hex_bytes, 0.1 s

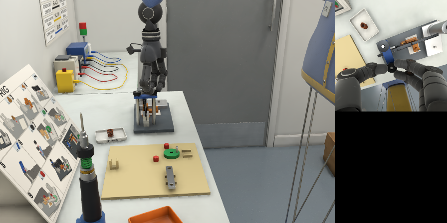R -53 384 1123, 1 100 -1, 33 1 94, 13, tips 0 -19 158, 15 16 160, -15 17 160. Camera 520, 0 38 93, 100 1 0

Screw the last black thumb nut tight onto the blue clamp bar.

8037FE80A80B81EA57FFF800800800800800800800800800
